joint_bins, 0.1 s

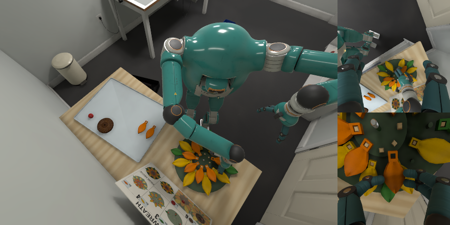R joints 106 19 -88 69 -88 76 84, 501 73 815, 0 0 -100, -98 20 0, 36, tips 0 -27 129, 12 26 130, -12 26 131. L joints 120 86 -75 128 -64 93 90, 359 223 1059, 0 1 -100, 93 36 0, 126, tips 0 75 145, 12 -74 147, -12 -74 147. Torso joints 438. Base. Camera 651 -150 1711, -42 -10 -90, -13 99 -5

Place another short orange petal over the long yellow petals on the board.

126 132 129 128 128 125 122 43 128 128 128 128 128 128 128 128 128 128 128 128 128 128 128 128 255 128 128 128 128 128 128 128 128 128 128 128 128 128
